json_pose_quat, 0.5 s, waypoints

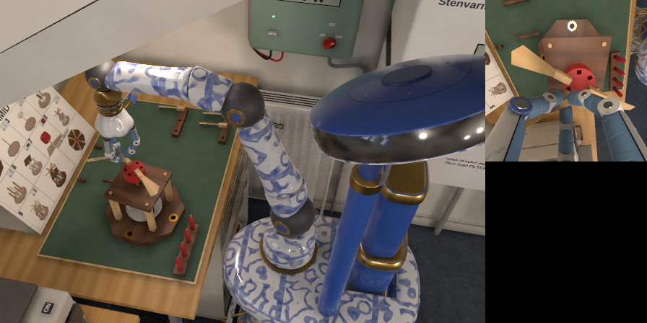R 517 -61 1070, -2 7 -100, -75 66 6, 8, tips 0 -13 147, 9 5 146, -12 7 147. Base. Camera 52 721 2062, 12 -63 -77, -98 -19 0
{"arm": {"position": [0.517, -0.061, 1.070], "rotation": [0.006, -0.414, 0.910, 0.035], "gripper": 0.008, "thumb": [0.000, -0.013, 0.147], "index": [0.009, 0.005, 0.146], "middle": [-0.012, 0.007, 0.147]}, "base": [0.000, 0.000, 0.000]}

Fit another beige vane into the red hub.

{"arm": {"position": [0.517, -0.053, 1.059], "rotation": [0.010, -0.420, 0.907, 0.039], "gripper": 0.000, "thumb": [-0.001, -0.002, 0.141], "index": [0.004, 0.001, 0.143], "middle": [-0.001, -0.003, 0.140]}}
